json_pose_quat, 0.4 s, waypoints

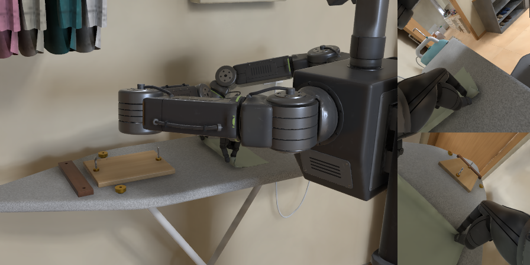R 614 -74 904, 0 -1 -100, 31 95 -1, 0, tips 12 23 104, 15 34 102, 5 38 53, -8 36 47, -18 35 43. L 434 -18 904, 0 0 -100, 32 95 0, 0, tips 13 -32 105, 14 -44 106, 5 -38 53, -8 -36 47, -18 -35 43. Base. Camera -429 895 1405, 70 -64 -32, -68 -74 0
{"right": {"position": [0.614, -0.074, 0.904], "rotation": [0.002, -0.157, -0.988, 0.003], "gripper": 0.000, "thumb": [0.012, 0.023, 0.104], "index": [0.015, 0.034, 0.102], "middle": [0.005, 0.038, 0.053], "ring": [-0.008, 0.036, 0.047], "little": [-0.018, 0.035, 0.043]}, "left": {"position": [0.434, -0.018, 0.904], "rotation": [0.000, -0.160, -0.987, 0.000], "gripper": 0.000, "thumb": [0.013, -0.032, 0.105], "index": [0.014, -0.044, 0.106], "middle": [0.005, -0.038, 0.053], "ring": [-0.008, -0.036, 0.047], "little": [-0.018, -0.035, 0.043]}, "base": [0.000, 0.000, 0.000]}

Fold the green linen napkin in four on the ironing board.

{"right": {"position": [0.618, -0.063, 0.897], "rotation": [-0.001, -0.157, -0.988, 0.002], "thumb": [0.015, 0.042, 0.098], "index": [0.019, 0.021, 0.095], "middle": [0.005, 0.038, 0.052], "little": [-0.018, 0.034, 0.043]}, "left": {"position": [0.437, -0.008, 0.897], "rotation": [0.000, -0.160, -0.987, -0.001], "thumb": [0.015, -0.051, 0.097], "index": [0.018, -0.025, 0.097], "ring": [-0.009, -0.036, 0.047], "little": [-0.018, -0.034, 0.043]}}
